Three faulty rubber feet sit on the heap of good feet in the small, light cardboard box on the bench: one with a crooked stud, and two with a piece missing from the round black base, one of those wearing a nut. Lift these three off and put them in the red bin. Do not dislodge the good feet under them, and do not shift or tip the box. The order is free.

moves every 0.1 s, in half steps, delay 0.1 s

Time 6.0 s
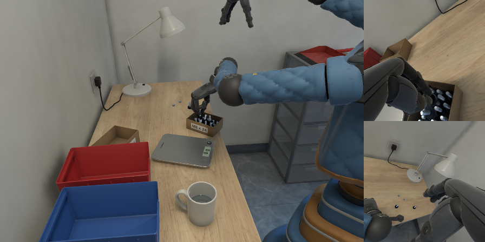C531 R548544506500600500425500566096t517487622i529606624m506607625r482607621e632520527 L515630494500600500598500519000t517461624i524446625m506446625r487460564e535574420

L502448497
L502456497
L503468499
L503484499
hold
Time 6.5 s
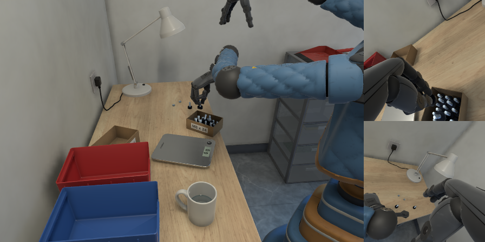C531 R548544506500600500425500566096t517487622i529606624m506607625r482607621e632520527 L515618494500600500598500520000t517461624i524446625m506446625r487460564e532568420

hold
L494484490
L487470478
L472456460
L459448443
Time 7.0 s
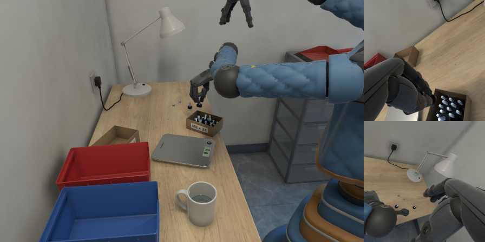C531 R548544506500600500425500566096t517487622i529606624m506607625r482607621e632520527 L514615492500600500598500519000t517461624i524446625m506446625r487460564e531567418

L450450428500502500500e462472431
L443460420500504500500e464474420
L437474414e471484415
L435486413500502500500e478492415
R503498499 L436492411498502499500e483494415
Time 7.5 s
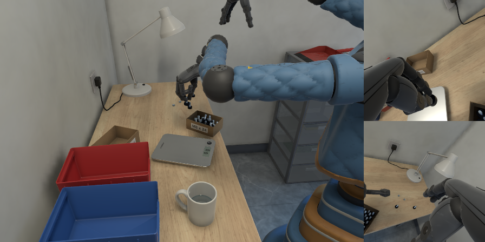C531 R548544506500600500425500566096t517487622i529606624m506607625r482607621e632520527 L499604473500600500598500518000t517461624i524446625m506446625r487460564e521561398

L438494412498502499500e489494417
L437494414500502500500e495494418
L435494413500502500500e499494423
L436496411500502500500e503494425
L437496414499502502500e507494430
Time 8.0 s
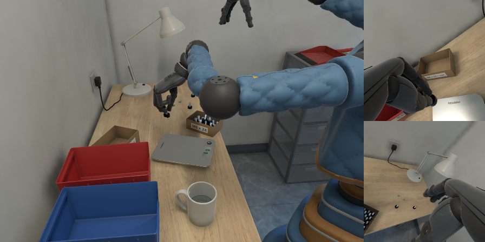C531 R548544506500600500425500566096t517487622i529606624m506607625r482607621e632520527 L481603448500600500599500515000t517461624i524446625m506446625r487460564e519559374

L437494414499504502500e510492436
L438494412
L438496412
L437502414500502500500
L439520418
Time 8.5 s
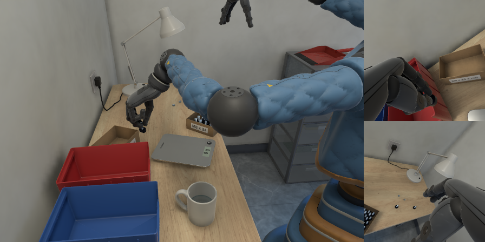C531 R548544506500600500425500566096t517487622i529606624m506607625r482607621e632520527 L462603424500600500599500513000t517461624i524446625m506446625r487460564e522557355

L447540425
L459566443
L474586461e503520499
L488596481
L499592495
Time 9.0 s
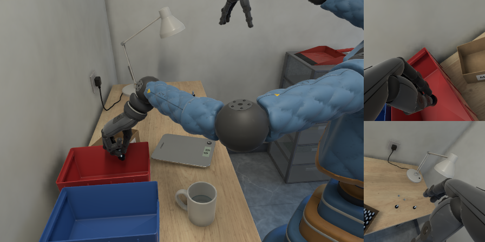C531 R548544506500600500425500566096t517487622i529606624m506607625r482607621e632520527 L449618406501600500599499512000t517461624i524446625m506446625r487460564e524560349

L504580500
L503562499
L503542499
L504526500r500500499
L504510500t500500499i500499500m500499500r500499500
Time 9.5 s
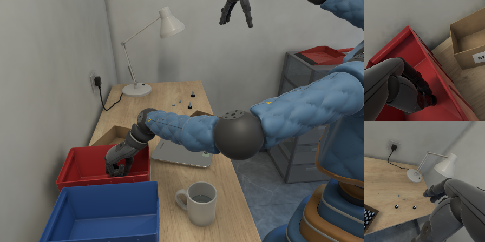C531 R548544506500600500425500566096t517487622i529606624m506607625r482607621e632520527 L448640405500600500599500512000t517461624i524446625m506446625r487460564e524568353

Lt500505500i501494500m500495500r500500502
L502496501t500509500i501491500m500491500r500500503
Li501491500m500492500
Li500495500
L503496499
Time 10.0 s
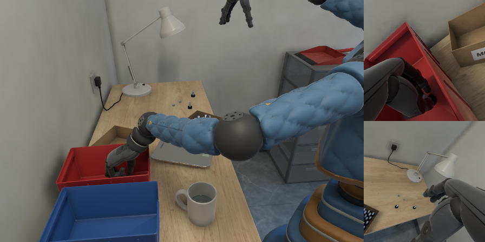C531 R548544506500600500425500566096t517487622i529606624m506607625r482607621e632520527 L448641405500600500599500512014t517468624i525438625m506438625r487460566e524568353

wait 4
L504496500
hold
L503496502
hold
hold
hold
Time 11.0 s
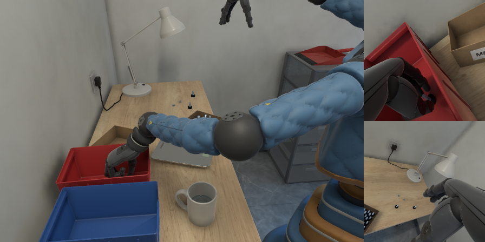C531 R548544506500600500425500566096t517487622i529606624m506607625r482607621e632520527 L448641406500600500599500512017t517470624i525436625m506436625r487459566e524568353

L503482499
L504464500
L504440500
L504420500
L509404505e497464489
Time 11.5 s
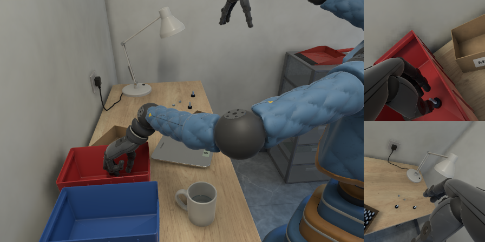C531 R548544506500600500425500566096t517487622i529606624m506607625r482607621e632520527 L448629406500600500599500513017t517470624i525436625m506436625r487459566e524564350

L516396516
L532406535
L547422554
L560450568500500500500
L568472577
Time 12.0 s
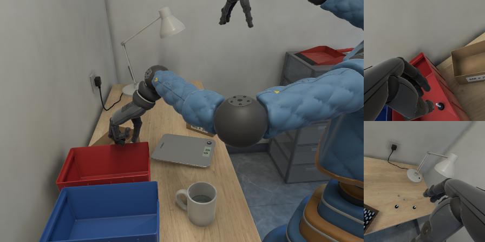C531 R548544506500600500425500566096t517487622i529606624m506607625r482607621e632521527 L456608415500600500599500513017t517470624i525436625m506436625r487459566e524558350

L573490581500498500500e486502547
L572498582
L572500582500498500500
L575502582
L575500582500496500500
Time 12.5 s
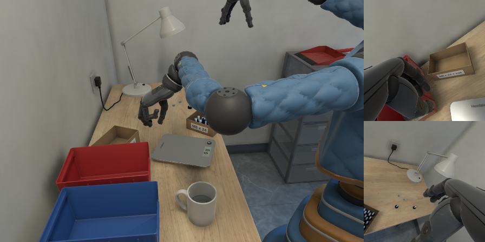C531 R548544506500600500425500566096t517487622i529606624m506607625r482607621e632520527 L475607437499600500599501514017t517470624i525436625m506436625r487459566e520559362

L572500582e493508579
L572502582500498500500e497504584
L573500581500498500500
L573500581501498498500
L573502581501498498500
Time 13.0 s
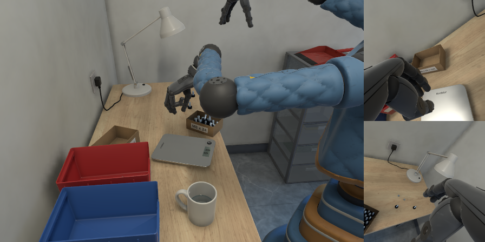C531 R548544506500600500425500567096t517487622i529606624m506607625r482607621e632520527 L495608460500600500599500517017t517470624i525436625m506436625r487459566e519562382

L572506582500498500500
L571512580500498500500e525508591
L569526576500498500500
L563538570500498500500
L551550556
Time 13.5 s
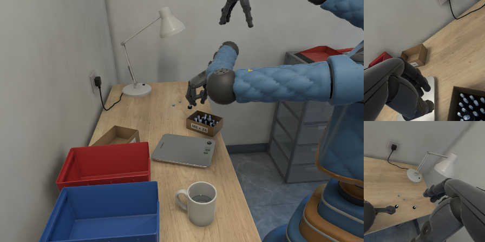C531 R548544506500600500425500566096t517487622i529606624m506607625r482607621e632520527 L514613482500600500598500519017t517470624i525436625m506436625r487459566e525566406

L538552541
L525542524
L515528514502500501500
L507512504
hold
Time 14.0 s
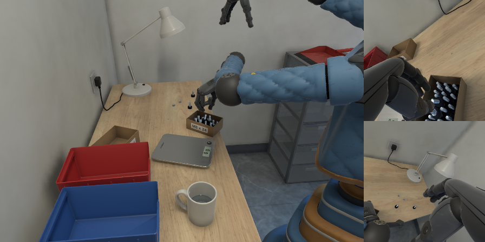C531 R548544506500600500425500566096t517487622i529606624m506607625r482607621e632520527 L521625491500600500598500520017t517470624i525436625m506436625r487459566e532573418

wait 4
L499498497
hold
hold
hold
L503510499
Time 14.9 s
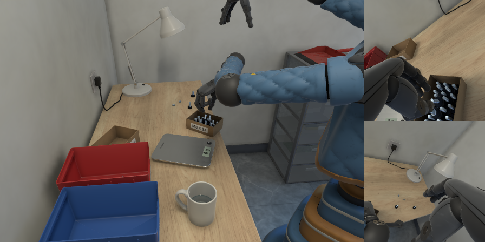C531 R548544506500600500425500567096t517487622i529606624m506607625r482607621e632520527 L521625490500600500598500520017t517470624i525436625m506436625r487459566e532573417

L502522501
L502528501e506508506
L501526498t500497500i500502500m500503500
L501518498t500494500i500505500m500505500
L501512498m500505500
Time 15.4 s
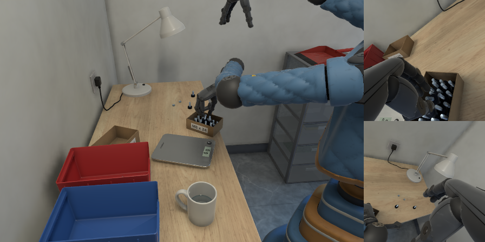C531 R548544506500600500425500566096t517487622i529606624m506607625r482607621e632520527 L521632490500600500598500520015t517469624i525437625m506437625r487459566e533576418

L503504499t500495500i500505500m500505500
Lt500495500i500505500m500505500
Lt500496500i500505500m500505500
Lt500495500i500505500m500505500
Lt500498499i500501499m500501499
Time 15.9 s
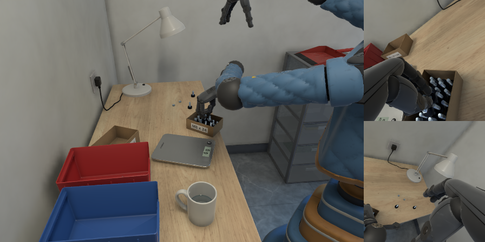C531 R548544506500600500425500566096t517487622i529606624m506607625r482607621e632520527 L521633491500600500598500520001t517462624i524445625m506444625r487459566e534576418

Lt500497499m500501499r500500499
Lr500500498
L501492498t500498499
L501482498r500500498
L501468498
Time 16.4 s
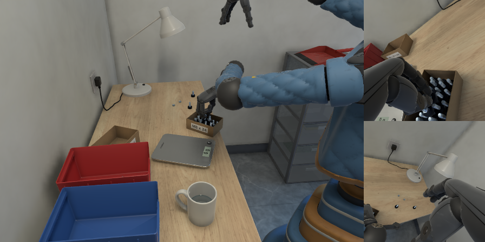C531 R548544506500600500425500566096t517487622i529606624m506607625r482607621e632520527 L521633491500600500598500519000t517461624i524445624m506444625r487459565e534576418

L501458498
L501450498
L503448499
L503456499
L503468499
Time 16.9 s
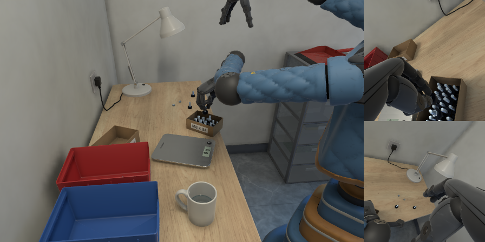C531 R548544506500600500425500566096t517487622i529606624m506607625r482607621e632520527 L521622491500600500598500520000t517461623i524445624m506444625r487459563e532572418

L501484498
hold
hold
hold
L496484491e495486497
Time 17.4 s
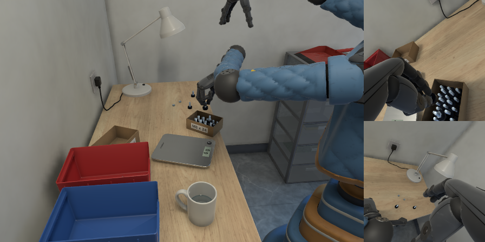C531 R548544506500600500425500566096t517487622i529606624m506607625r482607621e632520527 L521618490500600500598500519000t517461623i524445624m506444625r487459563e531570418

L486470480e486476485
L470456464e473458468
L457448447e464444451
L445448432500502500500e463444434
L438460424e467462422
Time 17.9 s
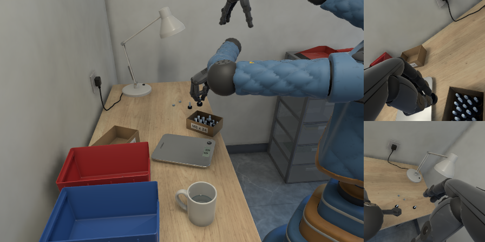C531 R548544506500600500425500566096t517487622i529606624m506607625r482607621e632520527 L513608481500600501598500519000t517461623i524445624m506444625r487459563e526561410

L434474419498502499500e473480416
L432486418498504499500e480492416
L430492419e486496417
L431494417e492496416
L431496417500502500500e496494421
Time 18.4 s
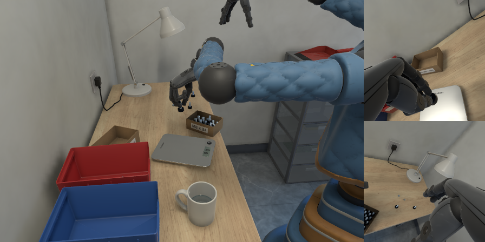C531 R548544506500600500425500566096t517487622i529606624m506607625r482607621e632520527 L492604457500600500599500517000t517461623i524445624m506444625r487459563e518555382

L431494417
L432494418500502500500
L432494418
L432496418499502502500
L432494418
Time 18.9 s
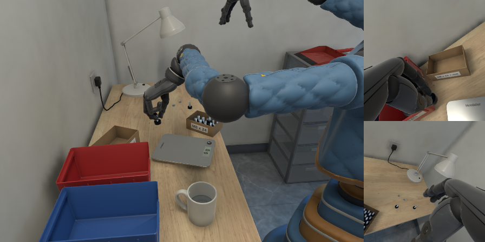C531 R548544506500600500425500566096t517487622i529606624m506607625r482607621e632520527 L474603436501600500599499515000t517461623i524445624m506444625r487459563e519554365

L432494418501502503500
L432494418502502501500
L432498418500502500500
L431504420
L435520425499502502500
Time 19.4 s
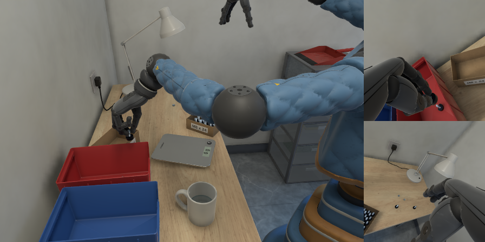C531 R548544506500600500425500566096t517487622i529606624m506607625r482607621e632520527 L454603413501600500599499513000t517461623i524445624m506444625r487459563e523554351

L443540431e506508490
L457568447e502514501
L472586465
L489596484
L499592495
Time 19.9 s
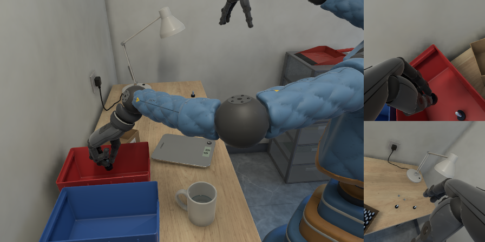C531 R548544506500600500425500566096t517487622i529606624m506607625r482607621e632521527 L441621399500600500599500512000t517461623i524445624m506444625r487459563e524557349

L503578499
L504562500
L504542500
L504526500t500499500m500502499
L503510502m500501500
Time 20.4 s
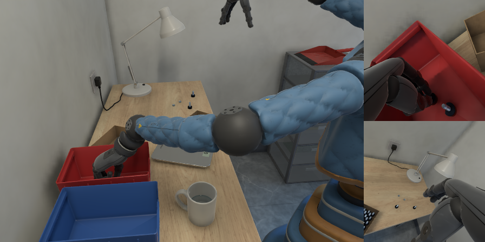C531 R548544506500600500425500566096t517487622i529606624m506607625r482607621e632520527 L441640398500600500599500512000t517461623i524445624m506444625r487459563e524565353

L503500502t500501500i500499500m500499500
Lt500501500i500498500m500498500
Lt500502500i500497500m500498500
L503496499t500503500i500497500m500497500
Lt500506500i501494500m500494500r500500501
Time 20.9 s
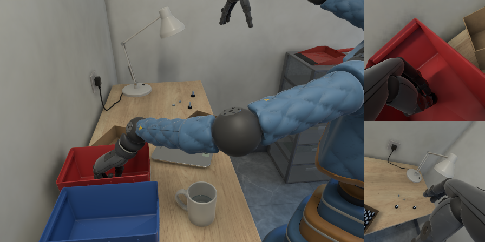C531 R548544506500600500425500567096t517487622i529606624m506607625r482607621e632520527 L441641399500600500599500512004t517463624i524443624m506442625r487459563e524566354

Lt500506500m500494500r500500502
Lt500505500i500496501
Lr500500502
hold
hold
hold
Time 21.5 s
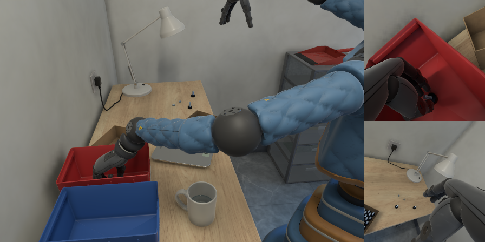C531 R548544506500600500425500566096t517487622i529606624m506607625r482607621e632520527 L441641398500600500599500512017t517470624i525437625m506436625r487459566e524566354

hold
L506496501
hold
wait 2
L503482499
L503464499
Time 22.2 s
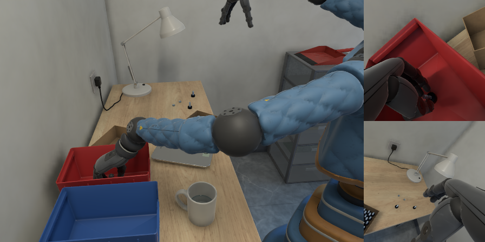C531 R548544506500600500425500566096t517487622i529606624m506607625r482607621e632520527 L441641399500600500599500512017t517470624i525437625m506436625r487459566e524566354

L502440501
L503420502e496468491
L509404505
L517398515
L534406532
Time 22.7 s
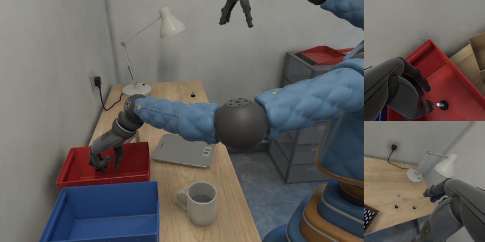C531 R548544506500600500425500566096t517487622i529606624m506607625r482607621e632521527 L442621400499600500599501512017t517470624i525437625m506436625r487459566e524559349

L549422547
L562448564
L570472574
L575488577501498498500e488496532
L577496578
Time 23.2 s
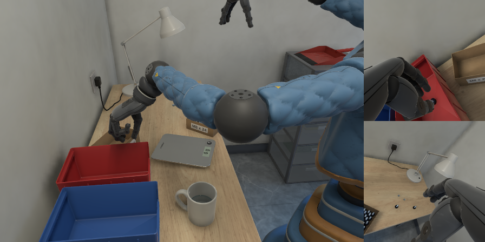C531 R548544506500600500425500566096t517487622i529606624m506607625r482607621e632521527 L457607415500600500599500512017t517470624i525437625m506436625r487459566e523555349

L577500578500498500500
L575502577
L575500577500498500500
L577500578500496500500e487504565
L577500578e489502570
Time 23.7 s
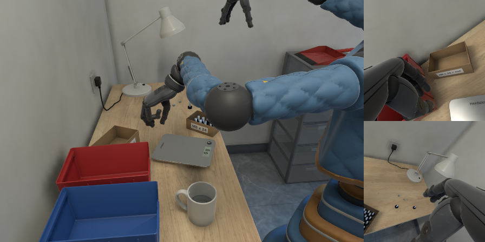C531 R548544506500600500425500566096t517487622i529606624m506607625r482607621e632520527 L477607437499600500599501515017t517470624i525437625m506436625r487459566e520557361

L575500577e493506575
L575500577501498498500e497510580
L578500576e501510584
L578502576500498500500e505512589
L575502577e511512590
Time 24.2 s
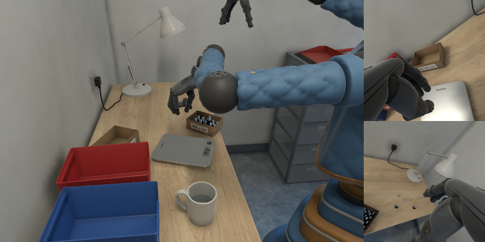C531 R548544506500600500425500566096t517487622i529606624m506607625r482607621e632520527 L498608458500600500599500517017t517470624i525437625m506436625r487459566e519558381

L575504577500498500500e518512592
L576510575500498500500e522502592
L572526571498498499500e526500590
L563538565500498500500e531512581
L552548554e532526563
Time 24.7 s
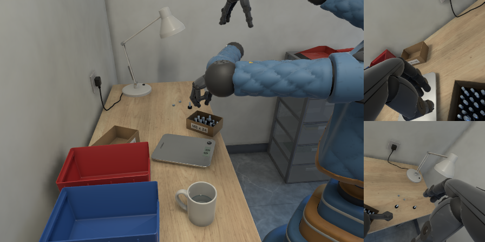C531 R548544506500600500425500566096t517487622i529606624m506607625r482607621e632520527 L518613479500600499598500519017t517470624i525437625m506436625r487459566e524560405

L540552538e528530547
L526542522
L516528512
L507512504
hold
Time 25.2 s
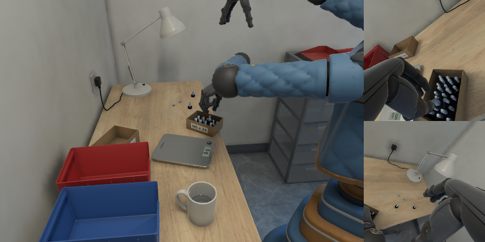C531 R548544506500600500425500566096t517487622i529606624m506607625r482607621e632520527 L526625487500600500598500519017t517470624i525437625m506436625r487459566e530566417

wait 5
L501498498
hold
hold
L501510498
L500522500500498500500
L502528501
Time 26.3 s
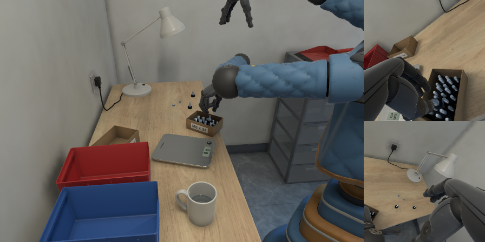C531 R548544506500600500425500566096t517487622i529606624m506607625r482607621e632520527 L525626487500600500598500519017t517470624i525437625m506436625r487459566e530567417

L503528499t500497500i500503500m500504499
L503522499t500495500i499505500m500506499
L501512498t500495500i499506500
L502504497t500495500i499506500m500505500
Lt500496500i499506500m500504500
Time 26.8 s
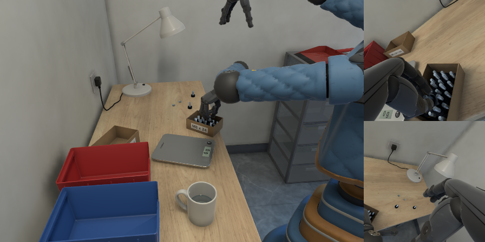C531 R548544506500600500425500566096t517487622i529606624m506607625r482607621e632520527 L525633487500600500598500520008t517466624i525441625m506441624r487459566e531571417

L503498499t500496500i499506499m500504500
Lt500495500m500505500
Lt500499500i500502500m500501500
Lt500498499i500501500r500500499
L501496498r500500498
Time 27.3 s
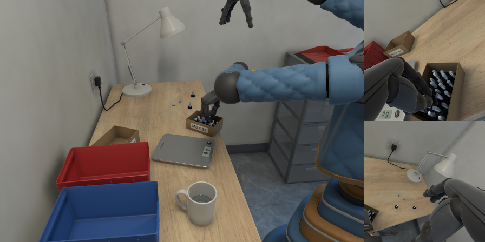C531 R548544506500600500425500566096t517487622i529606624m506607625r482607621e632520527 L525633487500600500598500520000t517462624i524447625m506446625r487459566e531571417

L501490498t501495499i500504499m500502499
L503482499i500503499r500500498
L503470499
L501458498
L501450498e493472500
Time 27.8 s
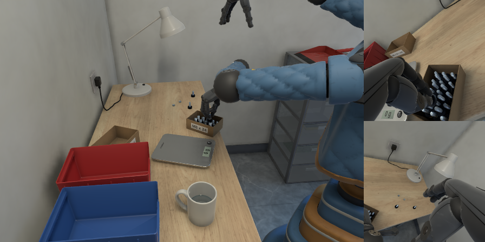C531 R548544506500600500425500566096t517487622i529606624m506607625r482607621e632520527 L525630487500600500598500520000t517461624i524448625m506445625r487459564e531569417

L501448498e495470501
L501458498e497478501
L503468499
L503484499
hold
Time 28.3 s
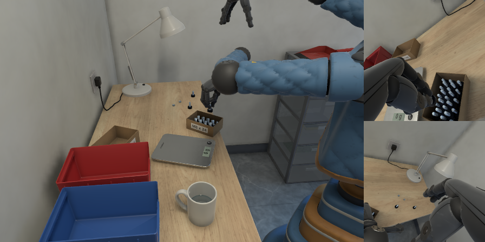C531 R548544506500600500425500566096t517487622i529606624m506607625r482607621e632520527 L525619487500600500598500520000t517461624i524448625m506445625r487459563e529563417

L501496498
hold
L501494498
L493484491
L482472483e486472485
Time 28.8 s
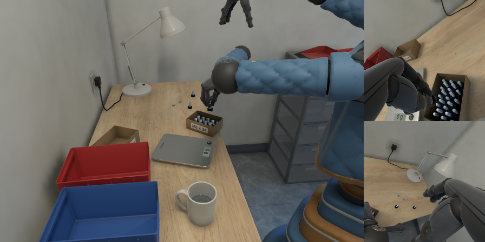C531 R548544506500600500425500566096t517487622i529606624m506607625r482607621e632520527 L525618487500600500598500520000t517461624i524448625m506445625r487459563e529563417

L467456466e477454468
L452446451500502500500e471454448
L438448440
L429460432498502499500t499497499
L424474427500502500500
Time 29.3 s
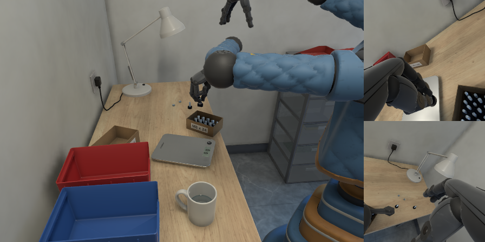C531 R548544506500600500425500566096t517487622i529606624m506607625r482607621e632521527 L512606475500600500598500519000t517461624i524448625m506445625r487459563e523553405

L424486425500502500500
L422494424500502500500e488492423
L421494425500502500500e493490426
L421494425500502500500e497496426
L421494425499502502500e500506433
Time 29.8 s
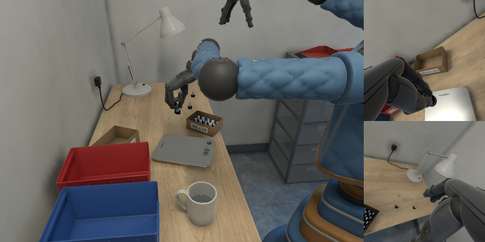C531 R548544506500600500425500566096t517487622i529606624m506607625r482607621e632520527 L490604455501600500599499517000t516461624i524448625m506445625r487459563e518551382

L421496425499502502500
L423496426500502500500
L423494426500502500500
L423494426
L423494426501502503500
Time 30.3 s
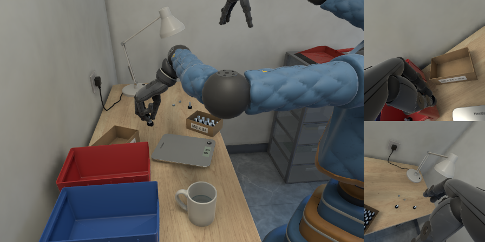C531 R548544506500600500425500566096t517487622i529606624m506607625r482607621e632520527 L467603434501600500599499515000t516461624i524448625m506445625r487459563e519552364

L423494426501504503500t501496499e507496469
L424496425e505494480
L424502427500502500500
L428520429
L434542435
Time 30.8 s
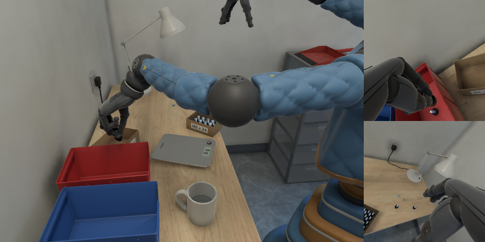C531 R548543506500600500425500566096t517487622i529606624m506607625r482607621e632520527 L445604414501600500599499512000t517461624i524448625m506445625r487459563e521551356

L450566452
L469586470
L488596486
L498594496e499536530
L503580499e499532530
